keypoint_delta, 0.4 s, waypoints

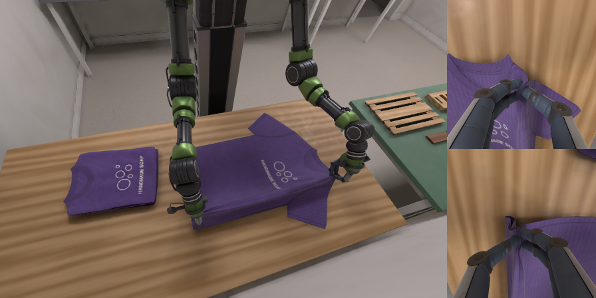R -46 775 199, 0 100 0, -39 0 92, 0, tips 0 -11 145, 12 5 146, -12 7 146. L 552 776 376, 0 100 0, 18 0 -98, 0, tips 0 7 145, 12 -7 146, -12 -7 146. Base. Camera 1663, 6 84 53, 100 -8 0

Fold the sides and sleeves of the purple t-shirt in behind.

R500495500t500530481i500477486m500475486 L500496501500500495498500504t500470481i500525486m500524487 B500500500
